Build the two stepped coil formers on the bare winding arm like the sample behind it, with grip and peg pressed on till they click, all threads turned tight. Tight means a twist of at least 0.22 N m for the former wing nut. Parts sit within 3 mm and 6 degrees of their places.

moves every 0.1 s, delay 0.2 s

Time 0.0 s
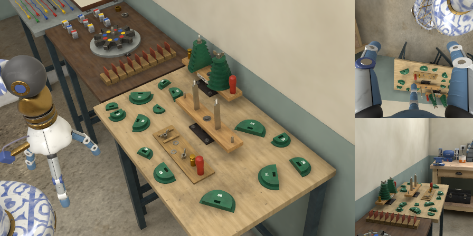C542 R423669400499600500477500597142t500418647i571541647m429541647e343609397

hold
B502500500
B507500500
B514500500
B521499500
B527499500
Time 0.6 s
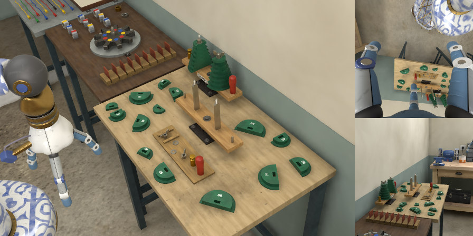C542 R426669401499600500477500597142t500418647i571541647m429541647e346609397

B533499500
B538500500
B542500500
B545499500
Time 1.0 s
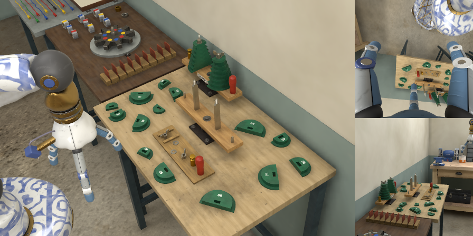C542 R438669403499600500477500597142t500418647i571541647m429541647e355609399

B547499500
B547499500
B547499500
B545499500
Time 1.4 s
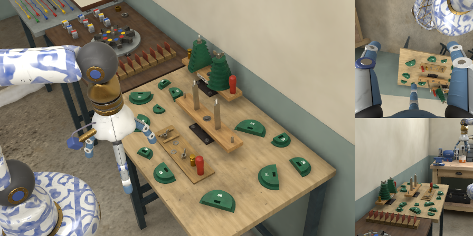C542 R457669407499600500477500597142t500418647i571541647m429541647e374609403

B542499500
B539499500
B535499500
B530500500
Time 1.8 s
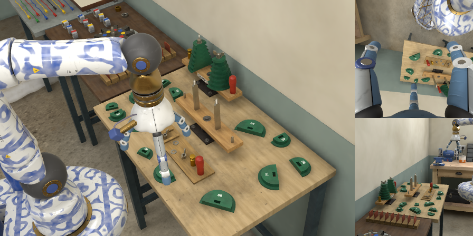C542 R476669411499600500477500597142t500418647i571541647m429541647e393609407

B524500500
B517500500
B510499500
hold
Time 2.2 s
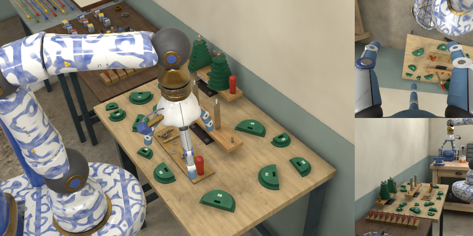C542 R488669414499600500477500597142t500418647i571541647m429541647e407609410

hold
hold
hold
hold
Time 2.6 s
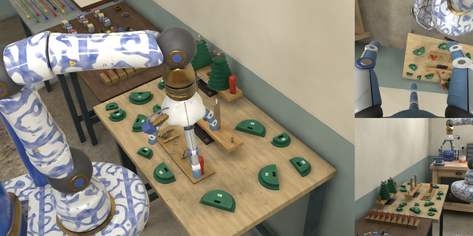C542 R489669414499600500477500597142t500418647i571541647m429541647e409609410

hold
R501509504500501500500t500501500i499500500m501500500
R504520509500503500500t500507500i494497500m506497500
R506532514500505500500t500512500i490494500m510494500
R507540517500506500500t500511500i491494500m509494500
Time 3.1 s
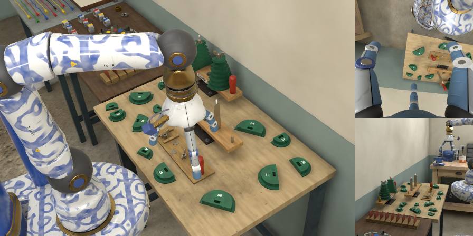C542 R490672415499600500479500598142t500419647i570541647m430541647e409609410

R507544519500507499500t500509499i491495499m509495499
R508544519500507499500t500506500i491495500m509495500
R508544519501507500500t500505500i490495500m510495500
R508545520501507500500t500505500i490494500m510494500
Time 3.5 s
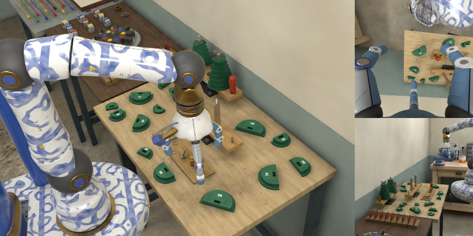C542 R494691423499600500489500599115t500434647i556533647m444533647e416608416

R507545520500507499500t500507500i490494500m510494500
R507544519500507499500t500508500i490494500m510494500
R508544519500506499500t500508500i496498500m504498500
R508546520501506499500t500508500i496498500m504498500
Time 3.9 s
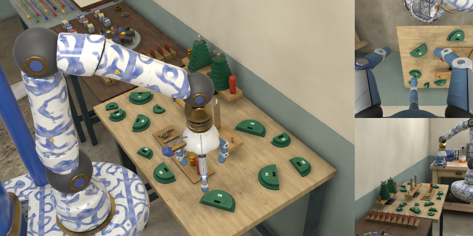C542 R497708430499600500498500600095t500440647i546527647m454527647e425608422

R507545520501507499500t500508500i497498500m503498500
R508544519500507499500t500508500
R508545520500507499500t500507500i486492498m514492498
R507543519501506499500t500501500i499499500m501499500
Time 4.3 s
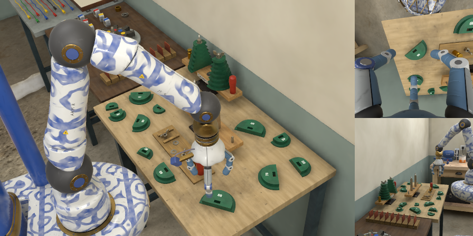C542 R500728439499600500509500600081t500450647i541524647m459524647e438611433

R505533515501505499500t500501500e523516522
R504523510501504499500
R502512506
hold
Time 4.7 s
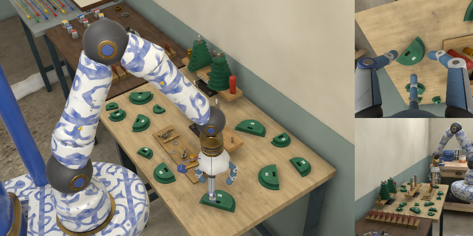C542 R503744445500600500517501599073t500454647i538522647m462522647e452618444

R500499500500500500500
hold
hold
R502506498
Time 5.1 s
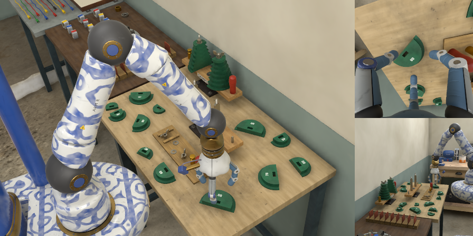C542 R504746446500600500518500598075t500454647i539522647m461522647e454620446

R503513497500499500500
R503518498
R502518499t500503500i497499500m503499500
R501514499t500505500i495498500m505498500
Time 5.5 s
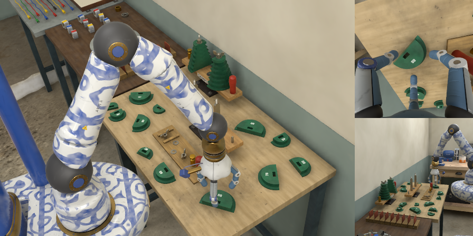C542 R505750446500600500517500598075t500454647i539522647m461522647e456621446

R500509499t500505500
Rt500505500i496497500m504497500
Rt500505500i496497500m504497500
Rt500505500i495497500m505497500
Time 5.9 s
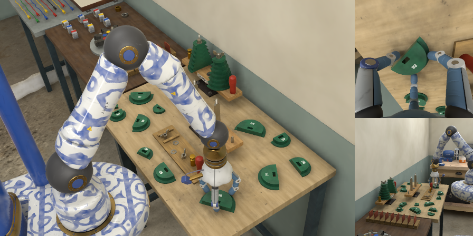C542 R505755445500600500517500598066t500459647i535521647m465521647e461625447

Rt500505500i495497500m505497500
Rt500504499i496497499m504497499
Rt500511496i486492495m514492495
R500498500t500519494i477487491m523487491
R500489501500501500500t500521493i475485489m525485489
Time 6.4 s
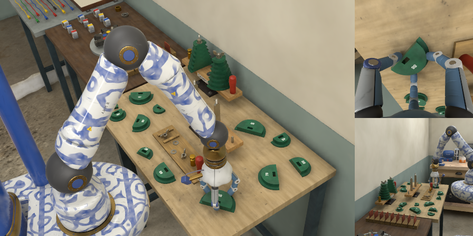C542 R505755445500600500517500598058t500463647i532518647m468518647e461625447

R500477504500505500500
R502465513500515500500
R504457523500526500500
R504458530500534500500
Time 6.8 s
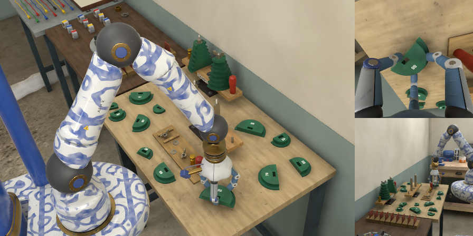C542 R505749447500600500524500597055t500464646i530518646m470518646e458622447

R504462533501538500500
R505468534501539500500e482500515
R505473535500540500500
R504477535500540500500
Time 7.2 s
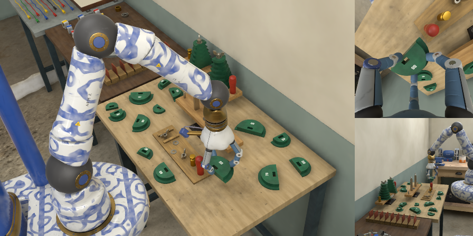C542 R508730461500600500573500568055t500464646i530518646m470518646e444618452

R504479534501540500500
R505480534501539500500
R505480534501539500500
R505480534501539500500
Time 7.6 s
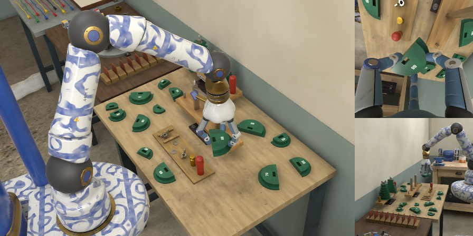C542 R510721474500600500598500521055t500464646i530518646m470518646e441619458

R505479534501540500500m523484490
R504480533500539500500e496514524
R504481532500537500500
R503485526501530500500
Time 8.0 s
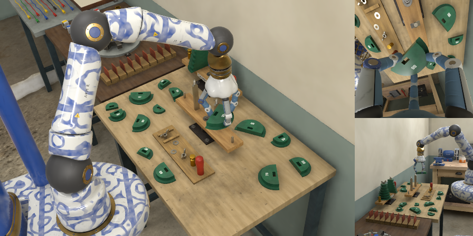C542 R513712489500600500593500463055t500464646i530518646m470518646e439624466

R503489518501522500500
R501494509501512500500
hold
R500500499500500500500
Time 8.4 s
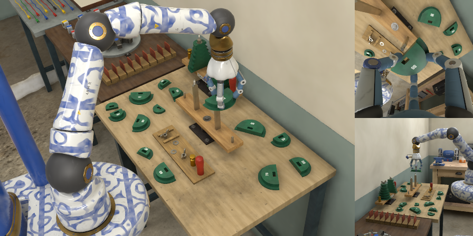C542 R515706499500600500571500429055t500464646i530518646m469518646e439629474

hold
hold
hold
hold
R497502505500500501500
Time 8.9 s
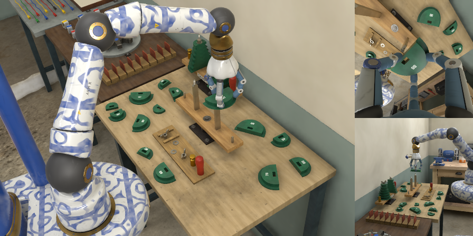C542 R515706499500600500570500429055t500464646i530518646m469518646e439629474

R494505510
R495507509500500501500
R498508504
R500510500i477485490m523483489
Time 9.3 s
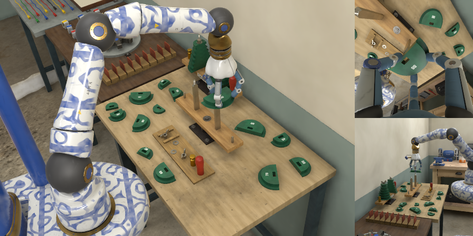C542 R513708502499600500570500429055t500464646i530518646m469518646e439630475

R500514500
R500521500
R500528499
R500532500e503511510
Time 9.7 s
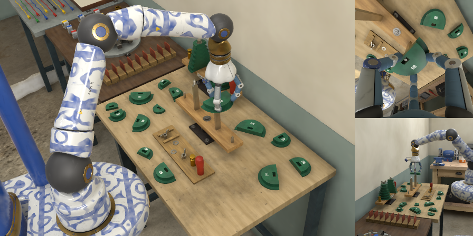C542 R513713502499600500570501429055t500464646i530518646m469518646e440631476

R500532500e503512510
R499531500e504511509
R499529499e505510508
R500521500
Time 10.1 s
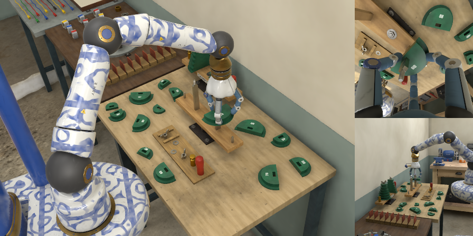C542 R513727502498600500570501429055t500464646i530518646m469517646e441636480

R500513500t500516495i483488493m518487493
R500506500t500505499i494496499m506496499
Rt500499500i501500500m499500500
Rt500499500i501501500m499501500
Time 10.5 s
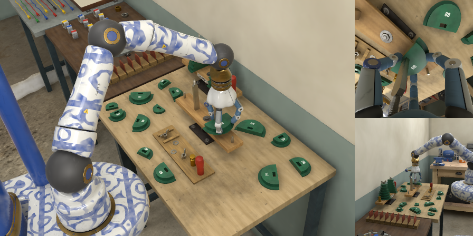C542 R513736502499600500570501429055t500464646i530518646m469518646e443639483

Rt500499500i501501500m499501500
Rt500498500i501501500m499501500
Rt500495500i505503500m496502500
Rm495502500
Rt500497500i504502500m497502500
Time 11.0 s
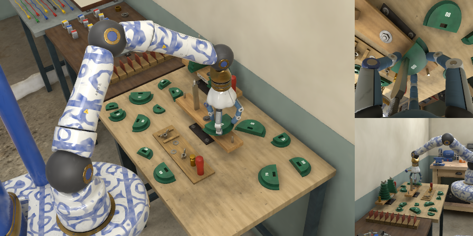C542 R513736502499600500570501429061t500461647i532519647m467519647e443639483

hold
Ri501500500
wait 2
R500490499
R500477500
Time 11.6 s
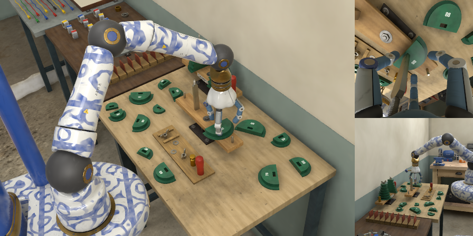C542 R513736502499600500570501429069t500457647i537521647m463521647e443639483

R500461500
R500450500
R500443500500499501500
R502443502500495501500e497488488
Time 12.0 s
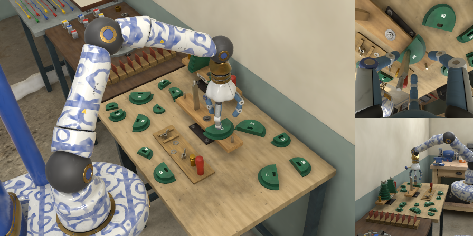C542 R513727502499600500570501429069t500457647i537521647m463521647e441636480

R509457506500483500500e507497494
R516475511500471500500t500498500i502501500m497501500
R520491513500465500500
R521502513500464500500t500498500i502501500
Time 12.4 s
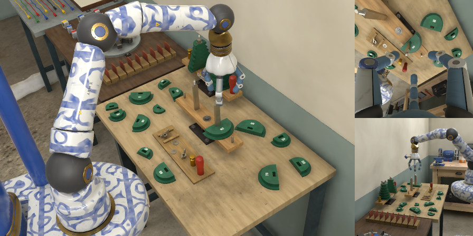C542 R516703504499600500582501442070t500457647i537521647m463522647e443631475

R520513513501464500500
R520524513501464500500
R520536513501463499500
R520545513501464499500
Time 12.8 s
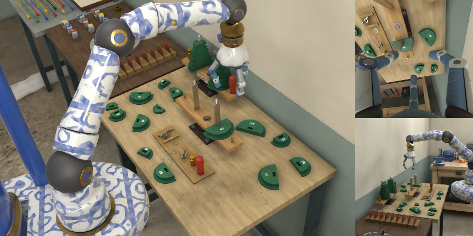C542 R525705510499600500600501493074t500455647i539522646m461522647e454638476

R519552513501465499500e522531510
R519556512501466499500e522534510
R517553512501468499500
R515547510501472499500
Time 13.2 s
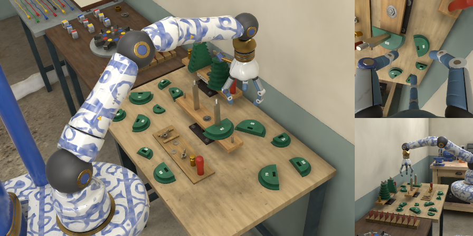C542 R533723514499600499592501539074t500455647i539522646m461522647e462648478

R511536507501479499500
R507523504501487499500
R504511502500493499500
hold
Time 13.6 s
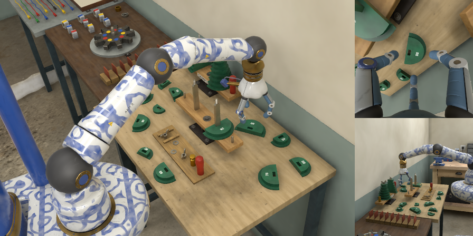C542 R539743518499600500568501573074t500455647i539522646m461522647e471662480

hold
R499499500
hold
hold
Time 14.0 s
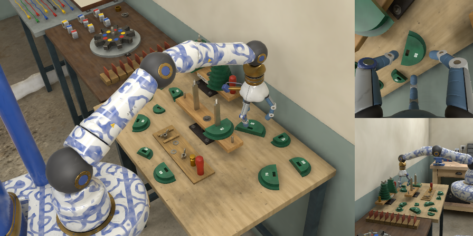C542 R540745519500600500563500577074t500455647i539522646m461522647e472664480

hold
R500506500
R501514500
R501519500
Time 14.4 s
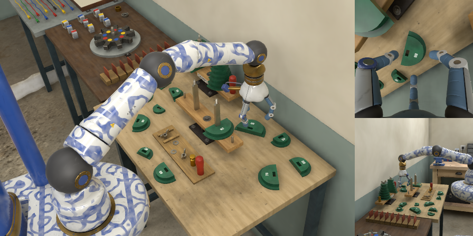C542 R540746519500600500564500577074t500455647i539522646m461522647e472664480

R500520500t500503500i498499500m503499500
R500515500t500505500i496498500m505498500
R500510499t500505500
Rt500505500i496497500m504497500
